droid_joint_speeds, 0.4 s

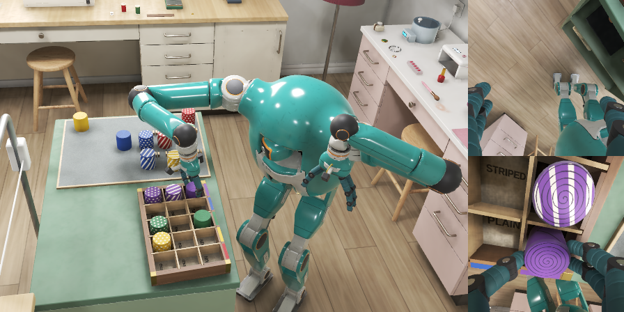R joints 90 73 -52 126 -79 96 12, 385 -188 68, -14 5 -99, -45 -89 2, 47, tips 0 -32 145, 12 32 147, -12 32 147. L joints 116 94 -47 130 -53 107 -18, 330 251 248, -1 -1 -100, 0 -100 1, 126, tips 0 75 145, 12 -74 147, -12 -74 147. Torso joints 379. Base. Camera 1407 573 1242, -67 -40 -63, -55 83 6

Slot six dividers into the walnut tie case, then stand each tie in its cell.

[0.00, 0.00, 0.00, 0.00, -0.01, 0.00, 0.00, 0.55, 0.000, -0.050, 0.010, 0.000, 0.044, 0.006, 0.000, 0.045, 0.006, 0.00, 0.00, 0.00, 0.00, 0.00, 0.00, 0.00, 0.00, 0.000, 0.000, 0.000, 0.000, 0.000, 0.000, 0.000, 0.000, 0.000, 0.000, 0.000, 0.000, 0.000]
